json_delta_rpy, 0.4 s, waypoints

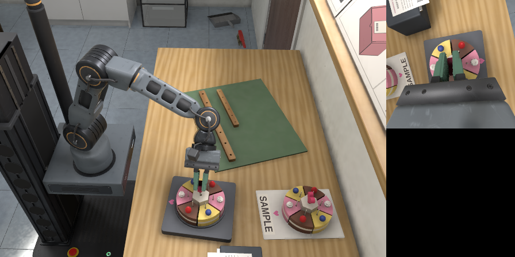R 462 -263 129, -7 -70 -71, -99 10 0, 12. Base. Camera 467 -886 1002, -3 70 -72, 100 4 0

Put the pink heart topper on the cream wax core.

{"arm": {"position": {"x": 1.4, "y": -1.7, "z": -4.2}, "grip": 0.10}, "base": {"forward": 0.1, "left": 0.0, "turn_left": 0.0}}
